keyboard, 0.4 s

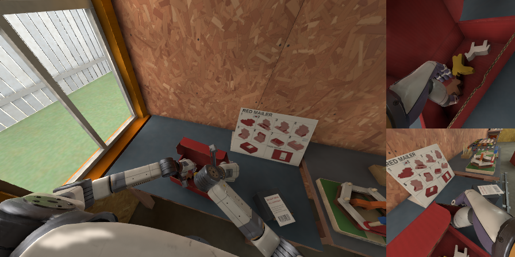R 166 579 320, 7 75 66, 100 0 -10, 0, tips 15 39 124, 24 52 126, 4 56 125, -13 61 121, -27 50 109. L -26 731 336, 0 100 0, -75 0 -66, 51, tips 14 -14 125, 22 -79 126, 4 -81 125, -13 -80 122, -27 -82 109. Camera 749, 0 72 70, 100 0 0

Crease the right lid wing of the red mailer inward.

R> d15 r1 w1 k5 q18 l1 z41 thumb 0 -24 0 index 1 31 0 middle 0 25 -1 ring 0 27 1 little 0 28 0 L> x1 index -1 0 -1 middle 0 1 0
